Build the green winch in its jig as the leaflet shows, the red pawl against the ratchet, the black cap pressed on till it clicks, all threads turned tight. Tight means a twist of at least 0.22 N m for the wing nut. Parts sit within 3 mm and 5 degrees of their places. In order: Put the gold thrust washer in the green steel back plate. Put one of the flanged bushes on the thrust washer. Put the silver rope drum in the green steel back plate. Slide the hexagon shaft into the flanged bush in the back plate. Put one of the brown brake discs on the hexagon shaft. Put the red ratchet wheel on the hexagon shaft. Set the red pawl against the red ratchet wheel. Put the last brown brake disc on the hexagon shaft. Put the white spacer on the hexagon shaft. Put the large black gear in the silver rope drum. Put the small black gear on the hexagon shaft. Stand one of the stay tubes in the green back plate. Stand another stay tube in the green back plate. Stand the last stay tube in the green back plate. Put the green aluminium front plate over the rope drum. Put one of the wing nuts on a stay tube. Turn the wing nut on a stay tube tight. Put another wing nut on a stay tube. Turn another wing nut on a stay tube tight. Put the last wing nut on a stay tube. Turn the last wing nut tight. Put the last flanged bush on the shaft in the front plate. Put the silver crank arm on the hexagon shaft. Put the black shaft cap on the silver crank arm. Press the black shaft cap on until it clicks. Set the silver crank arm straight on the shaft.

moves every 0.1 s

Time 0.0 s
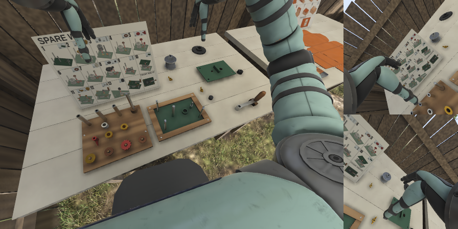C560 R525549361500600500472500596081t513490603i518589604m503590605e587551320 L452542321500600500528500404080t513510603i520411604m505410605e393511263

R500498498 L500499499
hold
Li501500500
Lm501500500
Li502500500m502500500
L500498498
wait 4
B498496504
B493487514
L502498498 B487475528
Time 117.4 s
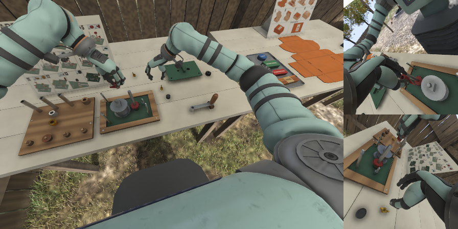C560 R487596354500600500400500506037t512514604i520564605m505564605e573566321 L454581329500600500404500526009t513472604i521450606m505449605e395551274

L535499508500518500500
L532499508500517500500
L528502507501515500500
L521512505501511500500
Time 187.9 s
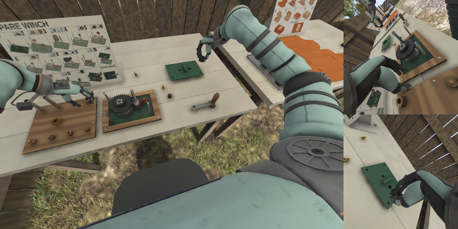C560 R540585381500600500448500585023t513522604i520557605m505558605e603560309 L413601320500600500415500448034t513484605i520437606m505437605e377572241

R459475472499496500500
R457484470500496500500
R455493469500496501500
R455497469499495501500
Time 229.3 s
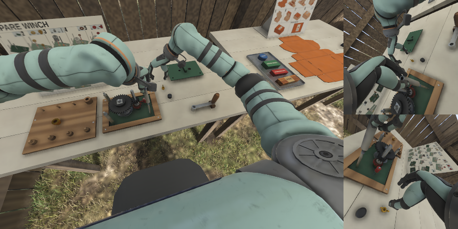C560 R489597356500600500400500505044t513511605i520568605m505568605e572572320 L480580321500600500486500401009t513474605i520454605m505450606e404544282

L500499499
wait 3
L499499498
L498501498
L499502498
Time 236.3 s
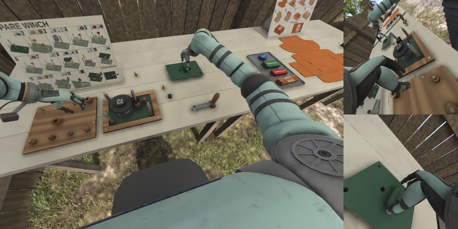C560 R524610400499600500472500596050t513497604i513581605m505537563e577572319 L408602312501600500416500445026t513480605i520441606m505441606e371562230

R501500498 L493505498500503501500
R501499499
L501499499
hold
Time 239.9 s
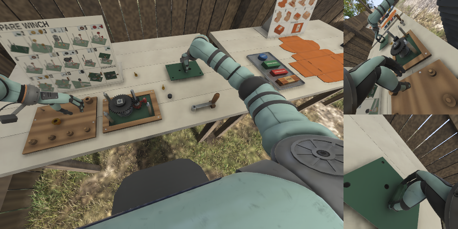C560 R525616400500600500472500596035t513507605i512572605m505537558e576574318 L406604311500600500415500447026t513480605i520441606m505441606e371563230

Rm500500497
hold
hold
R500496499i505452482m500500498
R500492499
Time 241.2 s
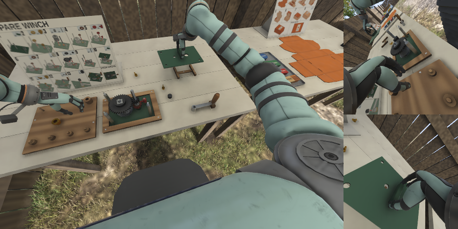C560 R513585388500600500472500596035t513508605i513574605m505538553e577563321 L406604311500600500415500447026t513480605i520441606m505441606e371563230

R470473468
R470482467
R470490467
R470495467500499501500
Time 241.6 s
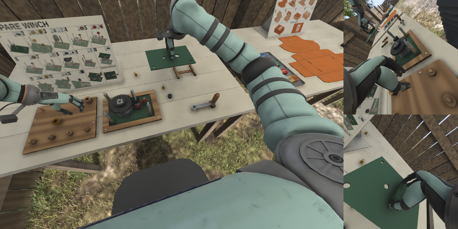C560 R500579374500600500472500596035t513508605i513574605m505538553e572560323 L406604311500600500415500447026t513480605i520441606m505441606e371563230

R470497467
R470497467
R470497468
R470497468
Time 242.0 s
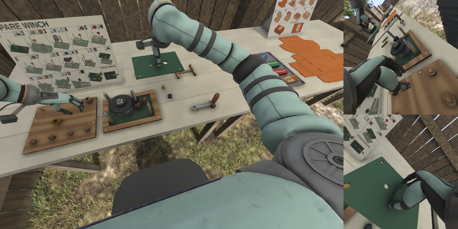C560 R486579360500600501472499596035t513508605i513574605m505538553e565559324 L406604311500600500415500447026t513480605i520441606m505441606e371563230

R471497467
R471497467
R471497468
R472497468
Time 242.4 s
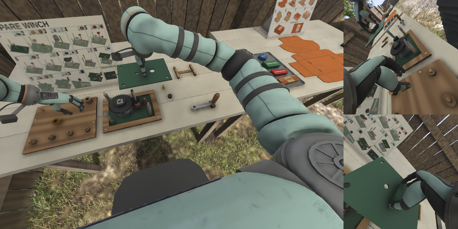C560 R473579346500600501472500596035t513508605i513574605m505538553e554556325 L406604311500600500415500447026t513480605i520441606m505441606e371563230

R472497468499499500500
R472497468
R474497470
R477496473
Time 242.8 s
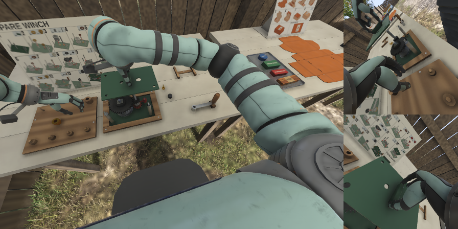C560 R461579333500600500471500596035t513508605i513574605m505538553e541552324 L406604311500600500415500447026t513480605i520441606m505441606e371563230

R481496478
R487497484e483501495
R493498490e490503497
R497499494
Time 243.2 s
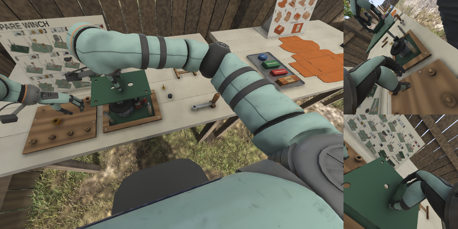C560 R455579327500600500471500596035t513508605i513574605m505538553e534550322 L406604311500600500415500447026t513480605i520441606m505441606e372563230

R499503497
R501507498
R502507498
R502504499
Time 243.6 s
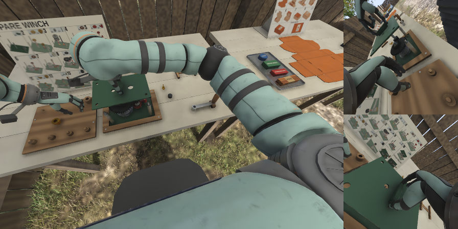C560 R455583327500600500471501596035t513508605i513574605m505538553e533553322 L406603311500600500415500447026t513480605i520441606m505441606e371563230

hold
R501498499
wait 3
R502497499
hold
R503497499
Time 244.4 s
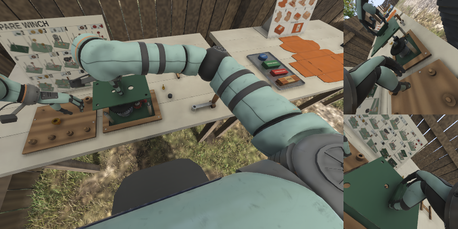C560 R455584327500600500471501596035t513508605i513574605m505538553e534553322 L406604311500600500415500447026t513480605i520441606m505441606e371563230

hold
hold
hold
R502499499500501500500
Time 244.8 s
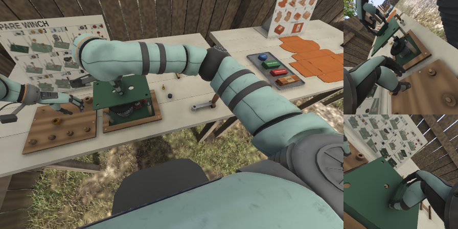C560 R455584327500600500471501596035t513508605i513574605m505538553e534553322 L406604311500600500415500447026t513480605i520441606m505441606e371563230

R502501498500502500500
R502502498
R501502498
R501504499t505545484
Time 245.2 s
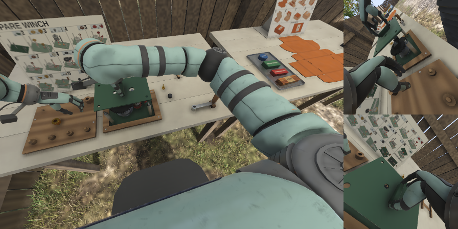C560 R455586327500600499472501596035t513508605i513574605m505538553e534554322 L406604311500600500415500447026t513480605i520441606m505441606e371563230

R502507499
R502508499500500500500
R501508499
R501508499
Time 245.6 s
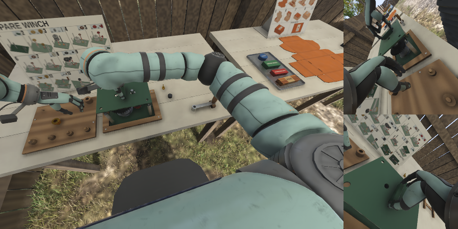C560 R455591327500600499472501596035t514508605i513573605m505538553e534557322 L406604311500600500415500447026t513480605i520441606m505441606e371563230

R502507499
R502503499
hold
R501498498
hold
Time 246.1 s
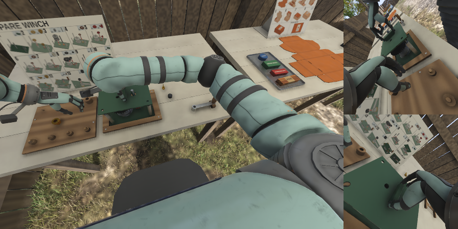C560 R455593327501600499472501596035t514508605i513573605m505538553e534559321 L406603311500600500415500447026t513480605i520441606m505441606e371563230

hold
hold
R501498499500499500500
R501500499
R502501499500499500500
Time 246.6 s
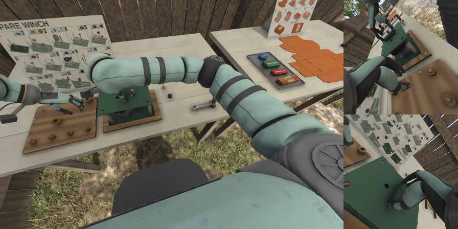C560 R455594327501600499471501596035t514508605i513573605m505538553e534560321 L406604311500600500415500447026t513480605i520441606m505441606e371563230

R502501499
R501501499
R501501499
R502500499
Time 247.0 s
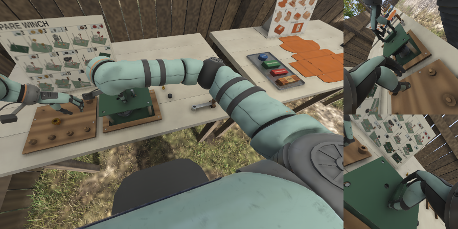C560 R455596327501600499471501596035t514508605i513573605m505538553e535561321 L406604311500600500415500447026t513480605i520441606m505441606e371563230

hold
hold
R501497499
hold
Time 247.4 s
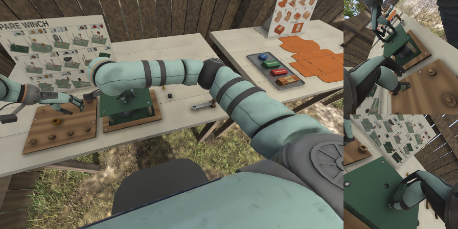C560 R455596327501600499471501596035t514508605i513573605m505538553e535561321 L406604311500600500415500447026t513480605i520441606m505441606e371563230

hold
R501498499
R501500499
R501501499
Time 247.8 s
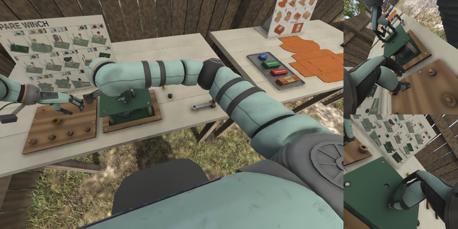C560 R455596327501600499471501596035t514508605i513573605m505538553e535561321 L406604311500600500415500447026t513480605i520441606m505441606e371563230

R501501499
R501501499
R501500499
R501498499
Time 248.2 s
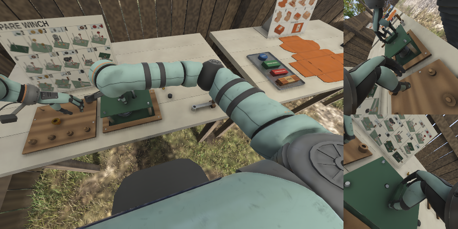C560 R455598327501600499471501596035t514508605i513573605m505538553e535562321 L406604311500600500415500447026t513480605i520441606m505441606e371563230

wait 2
R501498499t501524496i502473496
Rt499500500i500499500
Rt500499500i500501500
Ri500502500
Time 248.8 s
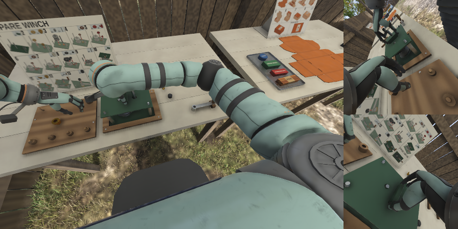C560 R455598327501600499471501596039t513505605i512575605m505538553e534562321 L406604311500600500415500447026t513480605i520441606m505441606e371563230

Rt501500500i500502500
Rt500499500i500502500
Rt500491499i500508500m500499504
Rt500488499i501510499m500500505
Rt500493500i501506500m500500505
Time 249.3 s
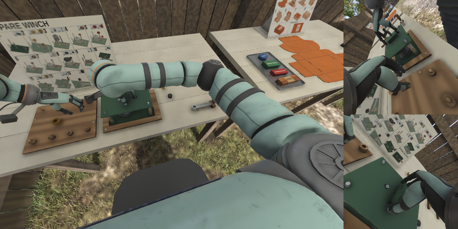C560 R455598327501600499471501596050t513498604i512583605m505537556e534562321 L406604311500600500415500447026t513480605i520441606m505441606e371563230

Ri501501500m500500505
Rt500502501i500497501m500500504
Ri500496500m500499503
Rm500500502
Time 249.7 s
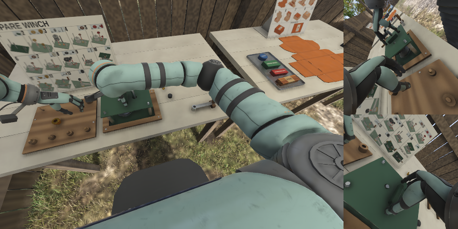C560 R455598327501600499471501596050t513496605i513582605m505537561e534562321 L406604311500600500415500447026t513480605i520441606m505441606e371563230

Ri500499500
R501496499m500500501
R501494499
R502490499
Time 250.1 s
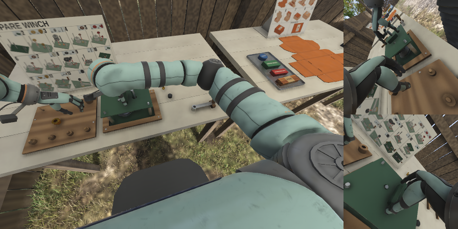C560 R455597327501600499471501596050t513497605i513582605m505537562e534562321 L406604311500600500415500447026t513480605i520441606m505441606e371563230

R502485499e498495500
R501485499
R501490499
R501494499
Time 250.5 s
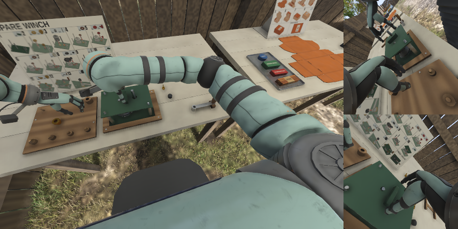C560 R455592327501600499471501596050t513497605i513582605m505537562e534560321 L406604311500600500415500447026t513480605i520441606m505441606e371563230

hold
hold
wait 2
Rt499498500i502502500m499501510
Rt499496499i504505500m499510528
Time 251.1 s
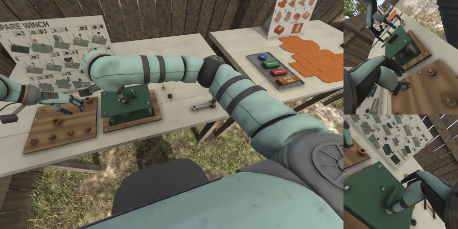C560 R455592327501600499471501596051t513496605i513582605m505536565e534559321 L406604311500600500415500447026t513480605i520441606m505441606e371563230

Rt500494498i506506499m499535539
Rt500495498i505505499m501547530
Rt500496499m501541514
Rm501524503
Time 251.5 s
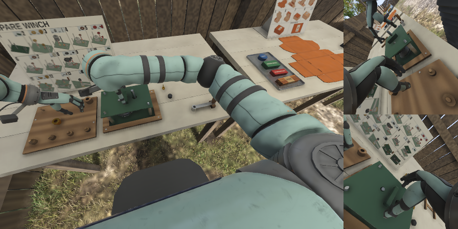C560 R455592327501600499471501596081t513490603i519589604m505579605e534559321 L406604311500600500415500447026t513480605i520441606m505441606e371563230

hold
Rm500504500
R502499500t500510501i500494501m500493499
R503499500500499500500t500512501i500489501m500489499
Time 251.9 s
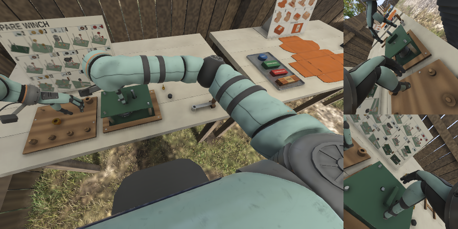C560 R455592327501600499471501596081t513491604i520588605m505587606e534559321 L406604311500600500415500447026t513480605i520441606m505441606e371563230

R505498502500496500500t500513501i500488501m500489500
R508498506500491500500t500512500i500488500m500488500
R512498509500487500500t500513500i500489500m500488500
R515499512500484500500t500512500i500489500m500488500
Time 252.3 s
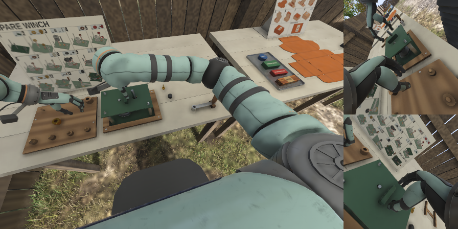C560 R458592330501600499459501591051t513508605i520572606m505572605e540562323 L406604311500600500415500447026t513480605i520441606m505441606e372563230

R517498514500483501500t500512500i500489500m500488500
R517498514500482501500t500504500i500498500m500498500
R517498514501482500500t501521495i499490498m500490497
R517499515501482500500t503538484i498481494m499483493
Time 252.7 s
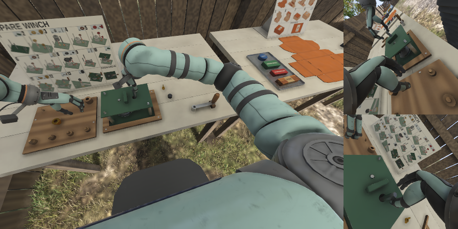C560 R464592336501600500436501577030t513520604i519563605m505562605e552566323 L406604311500600500415500447026t513480605i520441606m505441606e371563230

R517499514500481500500t506546473i498473491m499475489
R517499514500481500500t505530481m499482492
R517499514500482500500t498474509i501509503m501512506
R517499514500482500500t499468513i501511503
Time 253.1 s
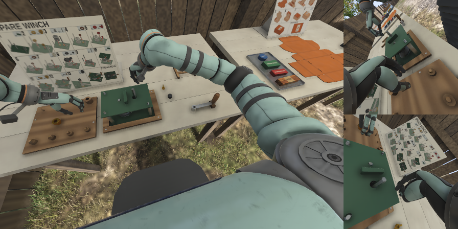C560 R471592343501600500417501556000t514550592i520547602m503543598e562568323 L406604311500600500415500447026t513480605i520441606m505441606e371563230

R517498514500481500500t499469512
R517498514500481500500i500505501e510506497
R516499514500481500500
R516499514500482500500
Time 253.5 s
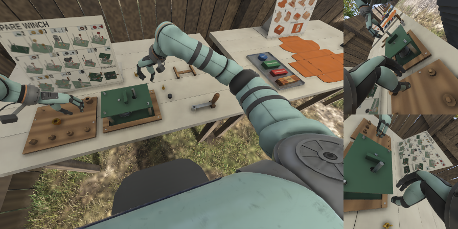C560 R478592349501600500405501530026t513520604i520559605m505559605e567570322 L406604311500600500415500447026t513480605i520441606m505441606e371563230

R517498514501482500500
R517499514501481500500
R517501514500481500500
R516502514500482500500
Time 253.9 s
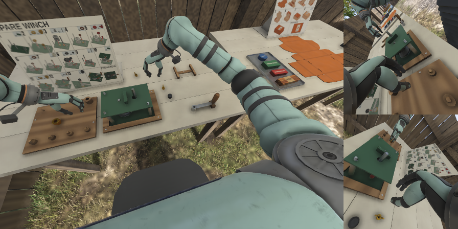C560 R485592356500600500400500502027t513519604i520559605m505559605e568569322 L406604311500600500415500447026t513480605i520441606m505441606e371563230

R516510513500482500500
R516522513500482500500
R514532512501484500500
R512537510501487500500
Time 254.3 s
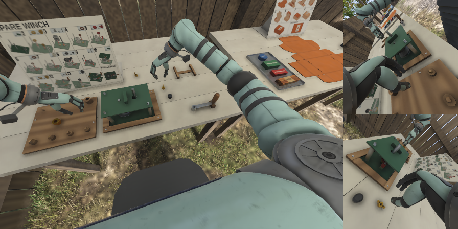C560 R491602362500600500403500476027t513519604i520559605m505559605e565572321 L406604311500600500415500447026t513480605i520441606m505441606e371563230

R509535507500491500500
R506529503500495500500
R503520500501497499500
R501510499
